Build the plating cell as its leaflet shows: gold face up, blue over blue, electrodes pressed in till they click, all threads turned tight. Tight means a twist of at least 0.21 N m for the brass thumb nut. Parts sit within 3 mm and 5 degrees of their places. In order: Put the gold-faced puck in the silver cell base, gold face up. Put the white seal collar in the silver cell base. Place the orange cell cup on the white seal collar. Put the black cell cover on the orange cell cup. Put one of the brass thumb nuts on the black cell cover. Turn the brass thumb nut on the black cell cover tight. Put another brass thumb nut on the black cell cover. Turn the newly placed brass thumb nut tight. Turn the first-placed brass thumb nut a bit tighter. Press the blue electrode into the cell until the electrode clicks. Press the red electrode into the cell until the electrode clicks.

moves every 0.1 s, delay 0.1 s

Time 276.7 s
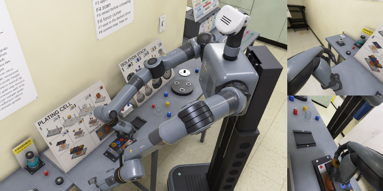C542 R478778481500600501598500479011t516526608i525564609m506544569r487540562e515700538 L456760408472577558582488556023t517481608i526427609m506456575r487459567e542650393

R498500500499546500500t503510496i499488494m500500497
R499500501499546500500m500500497r500501497e502501557
R499500501499546500500i499488495m500500497
R498500502499545500500r500501498
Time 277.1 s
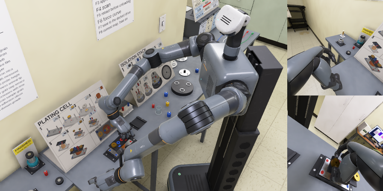C542 R478779481500600501561501421011t517527608i525564609m506544566r487541559e515701562 L456760408472577558582488556023t517481608i526427609m506456575r487459567e542650393

R499500502499545501500e507490540
R499500502500541501500
R500501502499536500500i499488494m500501499r500501499e507493524
R500501502499534500500
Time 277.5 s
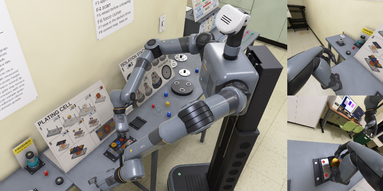C542 R477779482500600502501502400011t517527608i525564609m506544564r487542557e518697576 L456760408472577558582488556023t517481608i526427609m506456575r487459567e542650393

R501500502500534500500e513516517
R501500501500535501500
R501501501500538501500
R501500502500542501500
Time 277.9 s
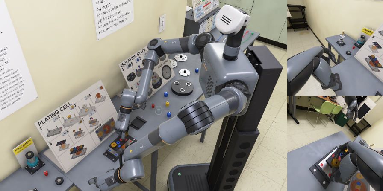C542 R478779482501600501450502413011t516527608i525564609m506545563r486543556e525708582 L456760408472577558582488556023t517481608i526427609m506456575r487459567e542650393

R501500502500546501500
R501500502500547501500
R501500502501546501500e509529474
R501500501501546501500
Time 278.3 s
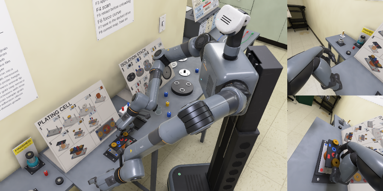C542 R478779482502600500407501464011t517527608i525564609m506545563r486543556e532723575 L456760408472577558582488556023t517481608i526427609m506456575r487459567e542650393

R501500501501546501500
R502500501501546501500e504518457
R502500501502546500500
R502500500502546500500
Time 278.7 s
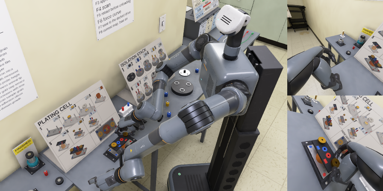C542 R479779482500600499405500532011t517527608i525564609m506545563r486543556e534731557 L456760408472577558582488556023t517481608i526427609m506456575r487459567e542650393

R502500500501539500500
R501500500501529500500
R501500501501517500500i499489495e500499482
Rt502505498i499492497
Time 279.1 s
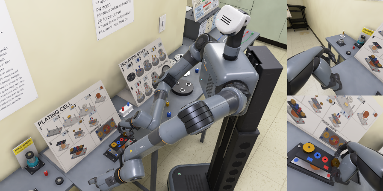C542 R479778482500600500434499575011t517527608i525564609m506545563r486543556e536733543 L456760408472577558582488556023t517481608i526427609m506456575r487459567e542650393

R500500501500501500500t502503498i500494498
Rt502504498i499492497
Rt501505498
Rt500502499i499496498
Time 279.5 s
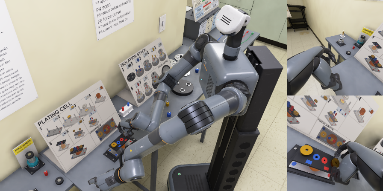C542 R479778482499600501436499577012t518526608i525564609m506545563r486543556e536733543 L456760408472577558582488556023t517481608i526427609m506456575r487459567e542650393

Rt499500500i500500499
Rt500499500i500501500
R500500501500499499500t500498500i500502500
R500499501500493499500t500497500i500502500
R499498500500484500500t500496501i501504500
